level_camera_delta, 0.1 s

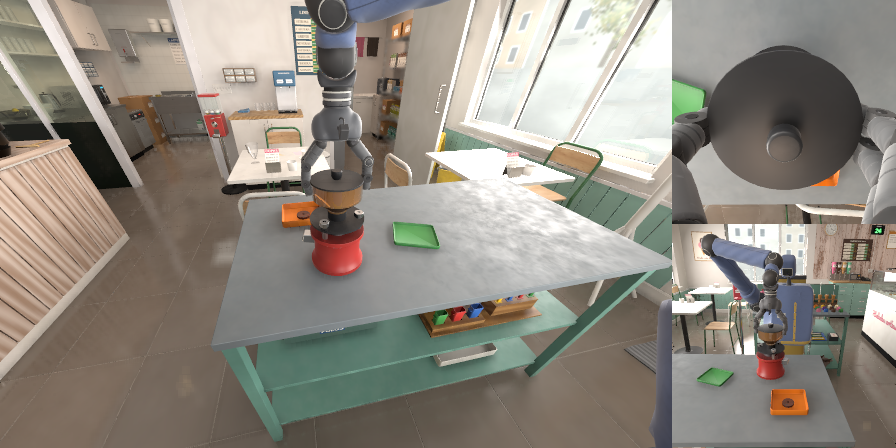R 2 240 528, 0 100 0, -99 0 -12, 125, tips 0 -76 177, 15 72 178, -15 71 178. Camera 1335, 0 57 82, 100 0 0

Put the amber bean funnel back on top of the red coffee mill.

R500500501500500500493t500501500i500499500m500499500
